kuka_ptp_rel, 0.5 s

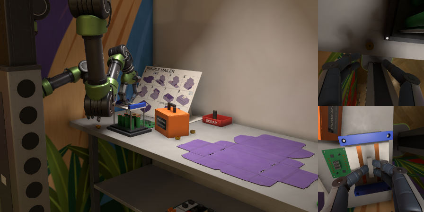R joints -38 5 120 -22 -98 -150, 421 0 944, -11 -3 -99, -99 1 11, 6, tips 0 -13 144, 12 10 146, -12 11 146. L joints -7 -22 131 40 -100 108, 308 124 864, -1 0 -100, 1 -100 0, 50, tips 0 34 146, 12 -33 147, -12 -33 147. Torso joints 633. Base. Camera -584 -1236 1285, 68 70 -22, 72 -70 1

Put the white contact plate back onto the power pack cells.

R: PTP_REL {A1 0.08, A2 -2.21, A3 -3.33, A4 0.16, A5 5.19, A6 1.98}
R: GRIP(0.0)
R: SET_thumb({thumb_x 0.0, thumb_y -12.2, thumb_z 6.0})
R: SET_index({index_x 0.0, index_y 11.7, index_z 5.7})
R: SET_middle({middle_x 0.0, middle_y 10.3, middle_z 4.4})
L: PTP_REL {A1 8.73, A2 15.47, A3 -12.78, A4 2.06, A5 -7.39, A6 -4.41}
L: GRIP(49.5)
